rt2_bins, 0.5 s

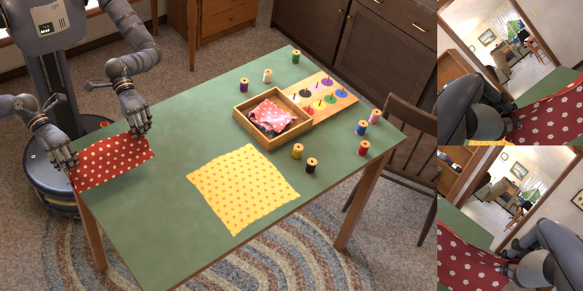R 689 -208 167, 53 8 -85, 84 11 53, 0, tips 15 41 125, 25 49 125, 5 50 127, -12 47 122, -28 49 110. L 691 7 168, 53 -8 -85, -84 12 -53, 0, tips 16 -42 125, 23 -51 126, 3 -49 126, -12 -47 122, -28 -49 110. Base. Camera 1648 -442 1310, -51 42 -75, 59 80 4

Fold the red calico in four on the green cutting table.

0 128 128 128 128 128 128 255 128 128 128 128 128 128 128 128 128 128 128 128 128 128 128 129 128 127 128 128 128 255 128 128 128 128 128 128 128 128 128 128 128 128 128 128 128 128 128 128
